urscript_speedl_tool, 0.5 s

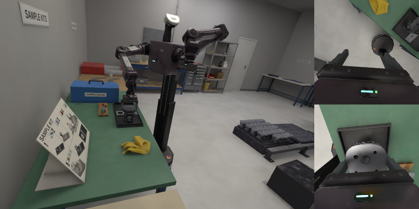R -157 548 1145, 0 100 0, -95 0 -32, 103. L 208 216 973, 0 100 0, -75 0 67, 110. Base. Camera 661, 5 38 92, 99 -14 0

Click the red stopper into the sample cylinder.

speedl(in_tool([0.001, 0.000, -0.014, 0.00, 0.00, 0.00]), a=5) # right
rq_move(0) # right
speedl(in_tool([0.000, 0.000, 0.000, 0.00, 0.00, 0.00]), a=5) # left
rq_move(0) # left
set_base([0.000, 0.000, 0.000])
